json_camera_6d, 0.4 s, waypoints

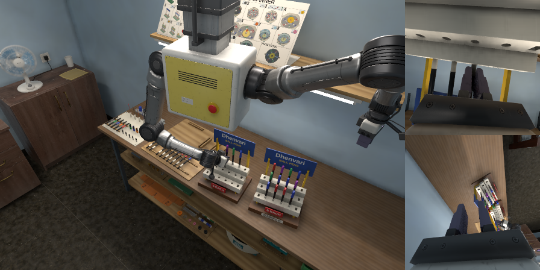R 607 23 974, 1 77 63, -74 43 -52, 24. L 127 132 1437, 57 7 82, -72 -44 54, 8. Base. Camera 1171, -1 -78 -63
{"right": {"position": [0.607, 0.023, 0.974], "rotation": [0.675, 0.464, -0.574, -0.738, 0.432, -0.518], "gripper": 0.024}, "left": {"position": [0.127, 0.132, 1.437], "rotation": [-0.394, 0.897, 0.199, -0.720, -0.436, 0.541], "gripper": 0.008}, "base": [0.000, 0.000, 0.000]}

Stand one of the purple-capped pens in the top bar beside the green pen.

{"right": {"position": [0.607, 0.023, 0.973], "rotation": [0.675, 0.464, -0.574, -0.738, 0.432, -0.518], "gripper": 0.024}, "left": {"position": [0.127, 0.133, 1.438], "rotation": [-0.395, 0.897, 0.198, -0.719, -0.436, 0.541], "gripper": 0.023}, "base": [0.000, 0.000, 0.000]}
